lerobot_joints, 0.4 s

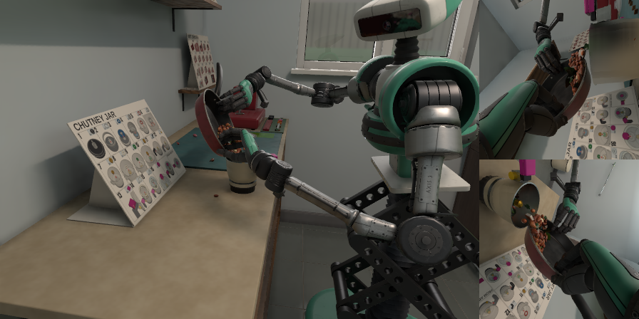R joints 71 54 -55 105 107 -45 -111, 576 -74 1050, 82 41 -41, -48 87 -10, 0, tips 16 41 124, 21 52 126, 5 52 125, -13 55 121, -27 53 108. L joints 5 30 -10 119 111 -20 -133, 535 112 969, 96 -22 -15, 10 82 -56, 0, tips 16 -40 124, 21 -51 126, 4 -52 125, -12 -54 120, -27 -58 109. Torso joints 225. Base. Camera 333 1004 1244, 16 -94 -32, -98 -17 3
{"right_j1.pos": 70.9, "right_j2.pos": 53.5, "right_j3.pos": -54.5, "right_j4.pos": 105.0, "right_j5.pos": 107.4, "right_j6.pos": -44.5, "right_j7.pos": -110.7, "right_grip.pos": 0, "right_thumb_x.pos": 15.6, "right_thumb_y.pos": 40.7, "right_thumb_z.pos": 124.3, "right_index_x.pos": 20.9, "right_index_y.pos": 52.4, "right_index_z.pos": 125.7, "right_middle_x.pos": 5.2, "right_middle_y.pos": 52.4, "right_middle_z.pos": 125.3, "right_ring_x.pos": -12.6, "right_ring_y.pos": 55.5, "right_ring_z.pos": 121.2, "right_little_x.pos": -26.9, "right_little_y.pos": 52.8, "right_little_z.pos": 108.2, "left_j1.pos": 4.6, "left_j2.pos": 29.6, "left_j3.pos": -10.2, "left_j4.pos": 118.5, "left_j5.pos": 111.4, "left_j6.pos": -20.4, "left_j7.pos": -132.6, "left_grip.pos": 0, "left_thumb_x.pos": 15.9, "left_thumb_y.pos": -39.5, "left_thumb_z.pos": 124.1, "left_index_x.pos": 21.4, "left_index_y.pos": -51.2, "left_index_z.pos": 125.9, "left_middle_x.pos": 4.3, "left_middle_y.pos": -51.5, "left_middle_z.pos": 125.0, "left_ring_x.pos": -12.3, "left_ring_y.pos": -53.6, "left_ring_z.pos": 120.1, "left_little_x.pos": -26.9, "left_little_y.pos": -57.6, "left_little_z.pos": 108.6, "t1.pos": 224.8, "forward.pos": 0.0, "left.pos": 0.0, "turn_left.pos": 0.0}

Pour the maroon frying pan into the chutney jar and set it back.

{"right_j1.pos": 71.0, "right_j2.pos": 52.1, "right_j3.pos": -54.7, "right_j4.pos": 102.9, "right_j5.pos": 107.8, "right_j6.pos": -45.1, "right_j7.pos": -112.8, "right_grip.pos": 0, "right_thumb_x.pos": 20.3, "right_thumb_y.pos": 78.0, "right_thumb_z.pos": 103.2, "right_index_x.pos": 19.2, "right_index_y.pos": 30.9, "right_index_z.pos": 114.8, "right_middle_x.pos": 5.1, "right_middle_y.pos": 42.6, "right_middle_z.pos": 120.1, "right_ring_x.pos": -12.1, "right_ring_y.pos": 51.2, "right_ring_z.pos": 119.5, "right_little_x.pos": -26.9, "right_little_y.pos": 52.8, "right_little_z.pos": 108.1, "left_j1.pos": 6.0, "left_j2.pos": 27.6, "left_j3.pos": -10.4, "left_j4.pos": 116.5, "left_j5.pos": 112.1, "left_j6.pos": -21.6, "left_j7.pos": -134.6, "left_grip.pos": 0, "left_thumb_x.pos": 20.0, "left_thumb_y.pos": -75.4, "left_thumb_z.pos": 104.0, "left_index_x.pos": 19.1, "left_index_y.pos": -29.5, "left_index_z.pos": 114.4, "left_middle_x.pos": 4.3, "left_middle_y.pos": -42.7, "left_middle_z.pos": 119.9, "left_ring_x.pos": -12.1, "left_ring_y.pos": -53.5, "left_ring_z.pos": 119.7, "left_little_x.pos": -26.9, "left_little_y.pos": -58.0, "left_little_z.pos": 108.6, "t1.pos": 224.3, "forward.pos": 0.3, "left.pos": 0.0, "turn_left.pos": 0.0}
